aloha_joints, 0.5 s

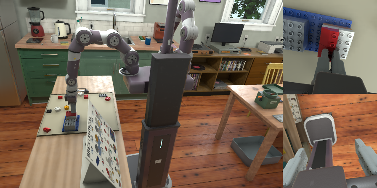R joints -4 -7 25 128 0 34 4, 303 -173 302, 0 0 -100, 0 -100 0, 94. L joints 94 44 28 96 1 11 -10, 34 552 82, 0 1 -100, 100 -9 0, 8. Torso joints 872. Base. Camera -1124 496 866, 82 -28 -50, -28 -96 8
[1.644, 0.774, 0.487, 1.676, 0.012, 0.190, -0.177, 0.09, -0.066, -0.116, 0.440, 2.231, 0.001, 0.589, 0.065, 1.00, 0.872, 0.000, 0.000, 0.000]

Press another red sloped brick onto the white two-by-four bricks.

[1.643, 0.762, 0.481, 1.682, -0.017, 0.207, -0.143, 0.20, -0.065, -0.117, 0.439, 2.230, 0.001, 0.590, 0.064, 1.00, 0.872, 0.000, 0.000, 0.000]
